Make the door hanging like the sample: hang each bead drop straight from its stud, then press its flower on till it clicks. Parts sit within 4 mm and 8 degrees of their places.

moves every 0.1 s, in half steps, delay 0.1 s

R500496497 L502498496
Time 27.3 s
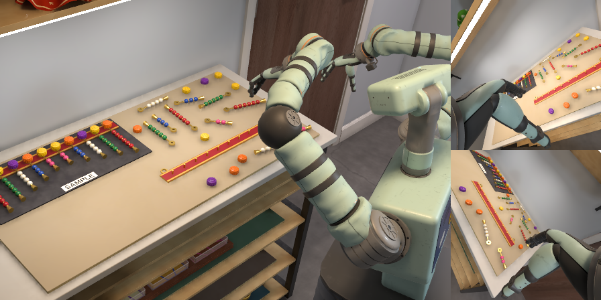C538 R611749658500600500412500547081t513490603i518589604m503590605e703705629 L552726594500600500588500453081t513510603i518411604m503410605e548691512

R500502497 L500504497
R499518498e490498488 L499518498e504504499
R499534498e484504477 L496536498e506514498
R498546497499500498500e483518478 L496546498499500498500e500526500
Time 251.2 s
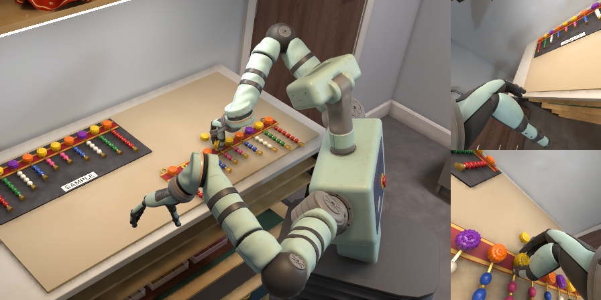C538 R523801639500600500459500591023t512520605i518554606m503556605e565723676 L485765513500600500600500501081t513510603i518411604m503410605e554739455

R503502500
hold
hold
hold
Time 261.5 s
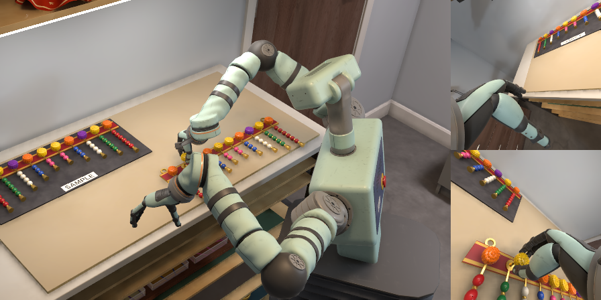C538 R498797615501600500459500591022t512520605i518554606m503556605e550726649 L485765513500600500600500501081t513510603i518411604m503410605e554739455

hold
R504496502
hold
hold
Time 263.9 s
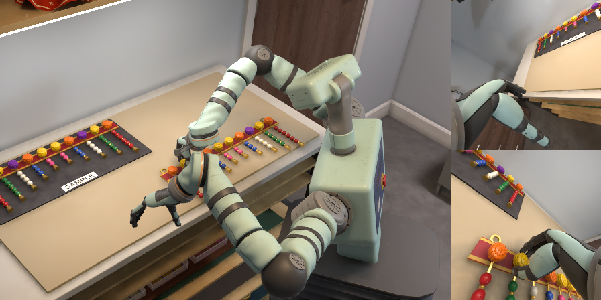C538 R498801615500600500459500591028t513518605i518558606m503559605e548729650 L486765513500600500600500501081t513510603i518411604m503410605e554739455

R512472480t500497500m500505500
R517486466
R514502476
R507512492
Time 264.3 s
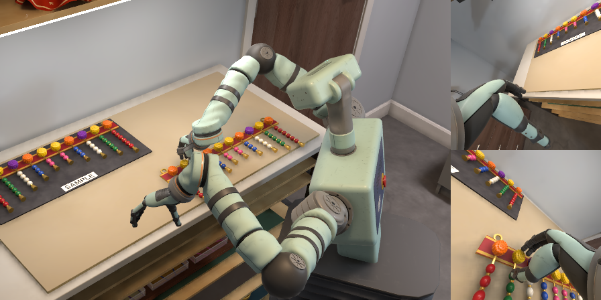C538 R500797609500600500459500591039t513514605i518565606m503565605e548727646 L486765512500600500600500501081t513510603i518411604m503410605e554739455

R503514500
R502516503i500500499
R502522503
R501524502i499499500
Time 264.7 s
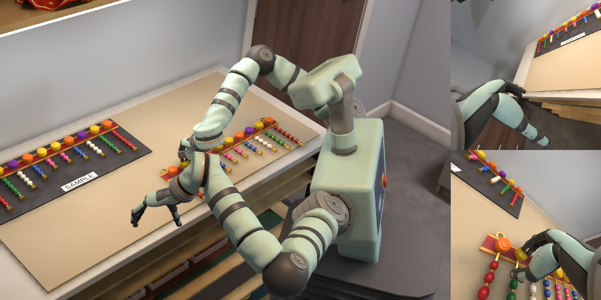C538 R500799609499600501459498591039t513514605i518565605m503564604e548727645 L486765513500600500600500501081t513510603i518411604m503410605e554739455

Ri499499500
R502522503
hold
R502518503i499499501m501501502
R502502503
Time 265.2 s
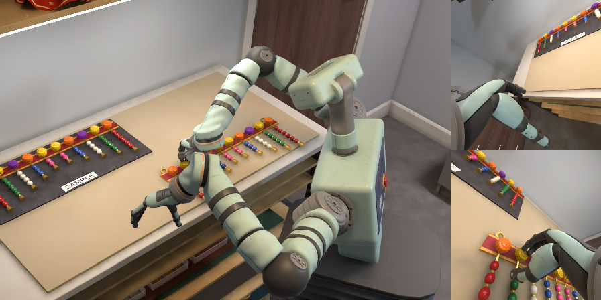C538 R500799609498600502459497591038t513514605i518565604m503564604e548727645 L486765513500600500600500501081t513510603i518411604m503410605e554739455

R502486506m501501503
R493484523i500499501m501502502
R487488538
R494504528i501500500m500500499
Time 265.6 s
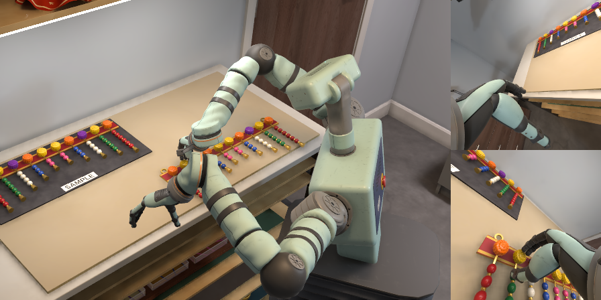C538 R498797612500600500459500591039t513514605i517564606m504565607e549726648 L485766513500600500600500501081t513510603i518411604m503410605e554739455

R500518510
R501522502
R500518500
R503508500
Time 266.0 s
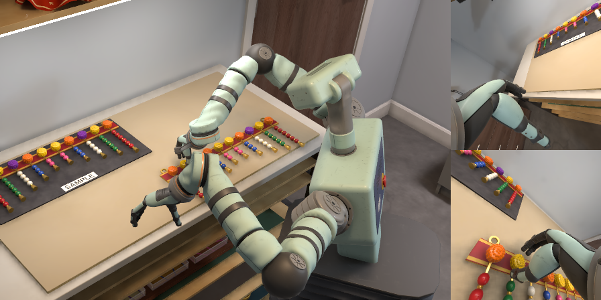C538 R498800615500600500459500591038t513514605i518564606m504565606e548728649 L486765513500600500600500501081t513510603i518411604m503410605e554739455

R504500502
hold
hold
Rt500504500i500497500m500497500
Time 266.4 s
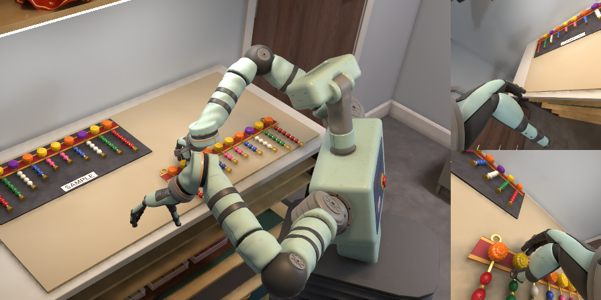C538 R498802615500600500459500591038t513514605i518564606m504565606e548729649 L486765513500600500600500501081t513510603i518411604m503410605e554739455

Rt500506500i500494500m500494500
Rt500506500
Rt500506500i500494500m500494500
Rt500501500i500494500m500494500
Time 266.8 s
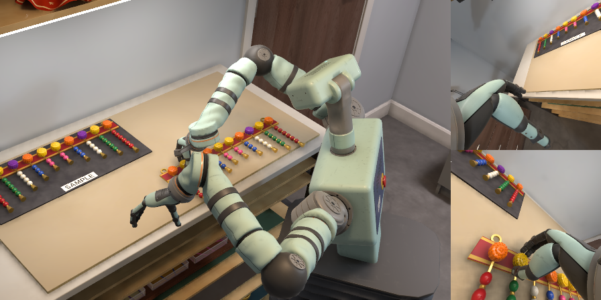C538 R498802615500600500459500591027t513519605i518558606m504559606e548729649 L486765513500600500600500501081t513510603i518411604m503410605e554739455

Ri500494500m500494500
Rt500500499i500499499m500497499
Rt500508498i499497499m500499499
R503498500t501513497i499495498
Rt501515497i499493498m500497499
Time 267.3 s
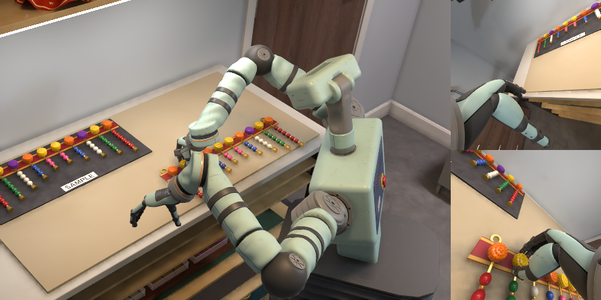C538 R498802615500600500459500591024t513519605i518556605m504556605e548729649 L485765513500600500600500501081t513510603i518411604m503410605e554739455

Ri500492498
R502494503
hold
R501494502t500512497i499493498
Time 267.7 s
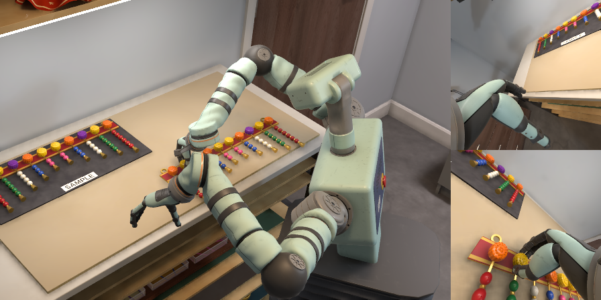C538 R498802615500600500459500591023t513520605i518555605m504556605e548729649 L486765513500600500600500501081t513510603i518411604m503410605e554739455

Rt500513497
hold
Rm500496498
Rt500510498i500494499m500497499
R504496502t500503500i500498500m500499500
R504498502t500499500i500501500m500501500
Rt500499500i500501500m500502500
Rt500499500i500502500m500502500
Rt500498500i500502500m500503500
R501492502t500495500i500506500m500506500
R502474503t500494500i500508500m500507500
R505454503t500496500
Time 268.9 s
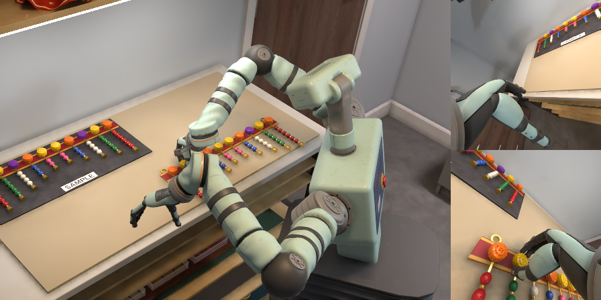C538 R498801615500600500459500591031t513516605i518559606m504560606e548729649 L486765513500600500600500501081t513510603i518411604m503410605e554739455

R513436507
R525424516
R544422529
R561428544e550458550
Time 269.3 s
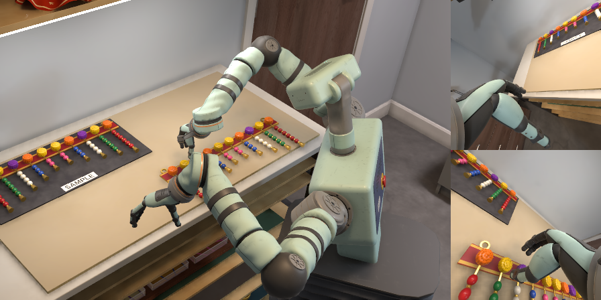C538 R501786617500600500459500591040t513513605i518566606m504566606e556717654 L485765513500600500600500501081t513510603i518411604m503410605e554739455

R572438552
R578448556
R582458557
R585464558
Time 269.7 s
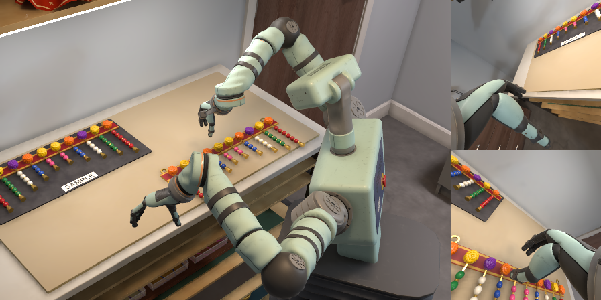C538 R517774628499600500459500591040t513513605i518566606m504566606e571710668 L486765513500600500600500501081t513510603i518411604m503410605e554739455

R579470554
R569478547
R553484537
R537488527
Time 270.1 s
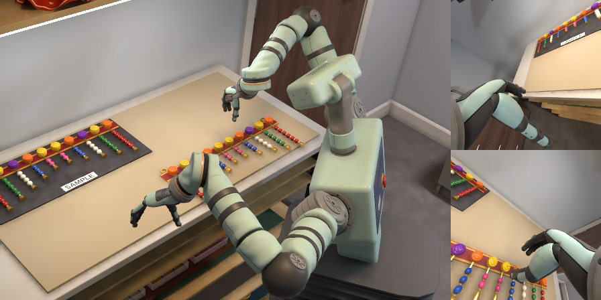C538 R533768639499600500459500591040t513513605i518566606m504566606e586708678 L486765513500600500600500501081t513510603i518411604m503410605e554739455

R520494515
hold
R503498500
hold
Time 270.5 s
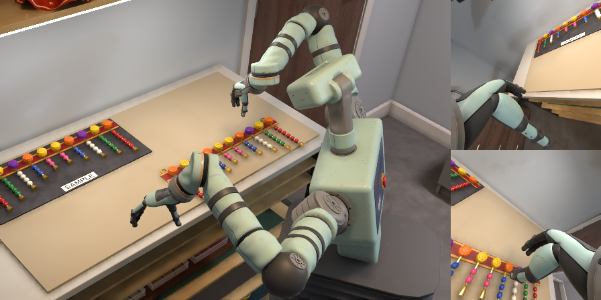C538 R536767642500600500459500591040t513513605i518566606m504566606e588708680 L486765513500600500600500501081t513510603i518411604m503410605e554739455

hold
hold
hold
hold
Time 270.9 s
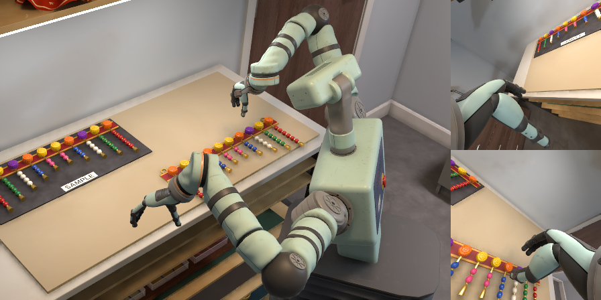C538 R536767642500600500459500591040t513513605i518566606m504566606e588708680 L486765513500600500600500501081t513510603i518411604m503410605e554739455

hold
hold
hold
hold
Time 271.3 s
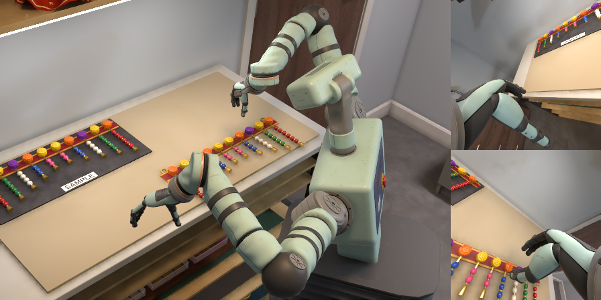C538 R536767642500600500459500591040t513513605i518566606m504566606e588708680 L486765513500600500600500501081t513510603i518411604m503410605e554739455

done
